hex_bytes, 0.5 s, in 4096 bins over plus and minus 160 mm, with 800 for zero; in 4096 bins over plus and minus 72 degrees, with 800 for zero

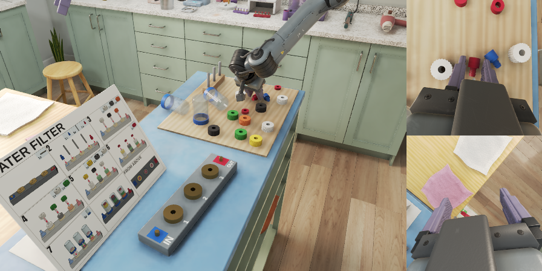R -470 285 1139, -44 88 -20, -42 0 91, 94. L 190 604 1118, 34 81 48, 81 0 -58, 32. Base. Camera 638, -1 58 82, 100 1 0

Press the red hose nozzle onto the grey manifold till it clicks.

8008008008008008000007C27FC849800800800DCD800800800
